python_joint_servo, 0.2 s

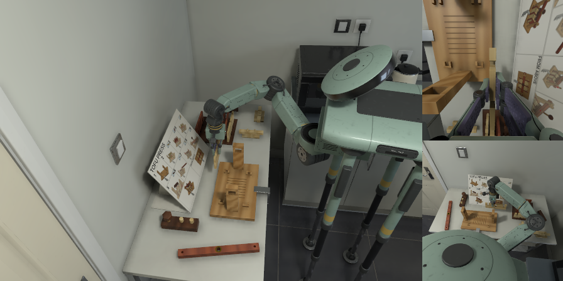R joints 52 109 -74 110 -65 97 -37, 653 63 154, 0 2 -100, 99 17 0, 9. Torso joints 609. Base. Camera 259 1049 1227, 28 -67 -69, -94 -33 -7
arm.servo_j([0.901, 1.908, -1.285, 1.914, -1.141, 1.690, -0.645])
arm.gripper.move(0.009)
torso.move(0.609)
base.move(0.000, 0.000, 0.000)

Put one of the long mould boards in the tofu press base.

arm.servo_j([0.814, 1.934, -1.290, 1.955, -1.115, 1.652, -0.520])
arm.gripper.move(0.000)
